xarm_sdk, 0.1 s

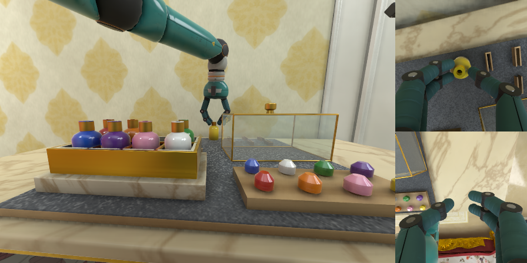R 454 -377 1018, -2 -1 -100, 0 -100 1, 21, tips 0 -19 145, 12 19 146, -12 19 147. L 704 -13 888, 25 1 -97, -24 -97 -7, 20, tips 0 19 146, 12 -18 147, -12 -18 147. Base. Head 5 8. Camera 182 8 918, 99 9 -14, 9 -100 0
right.set_servo_cartesian([454.5, -377.4, 1018.3, 179.2, 0.9, -0.1])
right.set_gripper_position(143)
right.move_thumb(0.0, -19.4, 145.0)
right.move_index(11.5, 19.0, 146.4)
right.move_middle(-11.5, 18.9, 146.9)
left.set_servo_cartesian([703.9, -13.3, 887.6, -175.9, -14.2, -14.7])
left.set_gripper_position(134)
left.move_thumb(0.0, 19.0, 145.8)
left.move_index(11.5, -17.8, 147.0)
left.move_middle(-11.5, -18.1, 147.0)
base.move(0.0, 0.0, 0.0)
head.move(5.0, 8.0)

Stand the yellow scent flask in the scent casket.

right.set_servo_cartesian([454.4, -377.4, 1018.4, 179.2, 0.9, -0.1])
right.set_gripper_position(144)
right.move_thumb(0.0, -19.5, 144.9)
right.move_index(11.5, 19.1, 146.4)
right.move_middle(-11.5, 19.0, 146.8)
left.set_servo_cartesian([703.8, -13.5, 884.6, -175.9, -14.2, -14.7])
left.set_gripper_position(62)
left.move_thumb(0.0, 13.0, 145.8)
left.move_index(11.5, -11.8, 147.0)
left.move_middle(-11.5, -12.1, 147.0)
base.move(0.0, -0.1, 0.0)
head.move(4.9, 8.0)
